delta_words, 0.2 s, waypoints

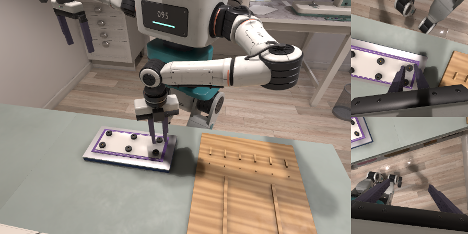R -402 357 842, 0 100 0, -82 0 57, 128. L -57 539 483, 0 100 0, 98 0 21, 29. Base. Camera 587, 0 67 74, 100 0 0

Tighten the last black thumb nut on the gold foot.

R right 0 L down 1 away 1 ccw 51 B500500500
